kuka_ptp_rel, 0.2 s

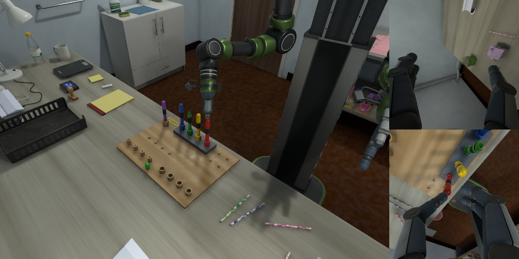R joints 24 -16 115 33 -79 122, 393 -293 195, -1 0 -100, -82 -57 1, 24, tips 0 -21 145, 12 20 147, -12 20 146. L joints 0 -3 132 0 -110 0, 546 222 406, 86 0 -51, -51 0 -86, 126, tips 0 75 145, 12 -74 147, -12 -74 147. Torso joints 777. Base. Camera 1047 142 775, -60 -46 -65, -60 80 -1

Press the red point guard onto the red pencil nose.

R: PTP_REL {A1 0.32, A2 -0.12, A3 -0.55, A4 0.46, A5 0.35, A6 -1.18}
R: GRIP(23.7)
L: PTP_REL {A1 0.00, A2 0.04, A3 -0.07, A4 0.00, A5 0.01, A6 0.00}
